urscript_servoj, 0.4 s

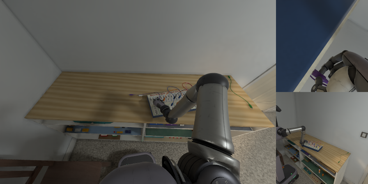R joints 108 31 2 116 -36 76 -93, 500 -230 66, 84 -43 -34, 46 89 1, 1, tips 14 28 90, 16 46 92, 5 37 53, -8 37 47. Torso joints 787. Base. Head -8 52. Camera 125 -12 672, 61 -8 -79, -14 -99 0
servoj([1.8800, 0.5462, 0.0374, 2.0251, -0.6255, 1.3249, -1.6297])
rq_move(252)
set_thumb([0.014, 0.028, 0.090])
set_index([0.016, 0.046, 0.092])
set_middle([0.005, 0.037, 0.053])
set_ring([-0.008, 0.037, 0.047])
set_torso([0.787])
set_base([0.000, 0.000, 0.0000])
set_head([-0.1400, 0.9091])

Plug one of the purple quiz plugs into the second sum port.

servoj([1.8451, 0.5457, 0.0426, 1.9947, -0.6320, 1.3142, -1.6103])
rq_move(255)
set_thumb([0.017, 0.043, 0.082])
set_index([0.019, 0.031, 0.080])
set_middle([0.005, 0.037, 0.054])
set_ring([-0.008, 0.036, 0.047])
